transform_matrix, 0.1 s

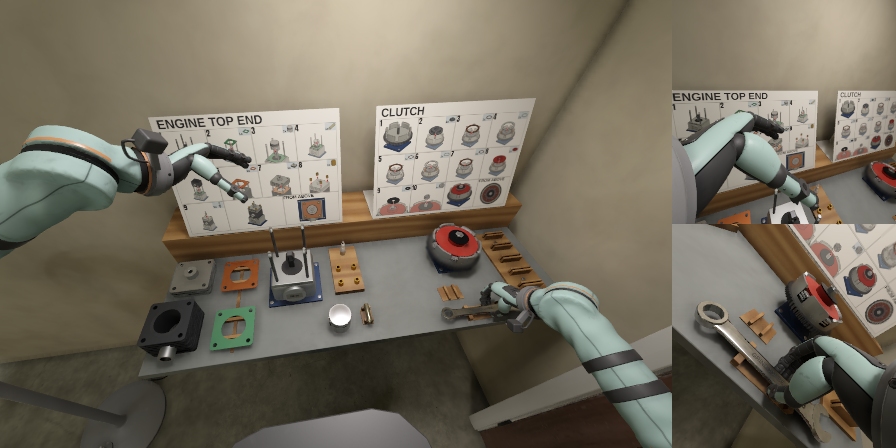R 347 -446 840, -3 0 -100, 100 0 -3, 15, tips 13 25 104, 20 53 105, 5 53 105. L 479 87 1195, 6 -78 -62, -100 -4 -4, 81, tips 13 10 103, 18 -89 104, 3 -89 105. Base. Camera 104 -13 1448, 69 -11 -71, -14 -99 1
right matrix: 0.004 0.999 -0.033 0.347 1.000 -0.004 0.001 -0.446 0.001 -0.033 -0.999 0.840; gripper: 0.015; thumb: 0.013 0.025 0.104; index: 0.020 0.053 0.105; middle: 0.005 0.053 0.105
left matrix: -0.011 -0.998 0.057 0.479 -0.626 -0.038 -0.779 0.087 0.779 -0.045 -0.625 1.195; gripper: 0.081; thumb: 0.013 0.010 0.103; index: 0.018 -0.089 0.104; middle: 0.003 -0.089 0.105
base: 0.000 0.000 0.000

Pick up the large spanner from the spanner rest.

right matrix: 0.004 0.999 -0.032 0.348 1.000 -0.004 0.001 -0.446 0.001 -0.032 -0.999 0.841; gripper: 0.000; thumb: 0.014 0.040 0.100; index: 0.019 0.046 0.103; middle: 0.005 0.046 0.102
left matrix: -0.011 -0.998 0.057 0.479 -0.626 -0.038 -0.779 0.088 0.780 -0.044 -0.625 1.195
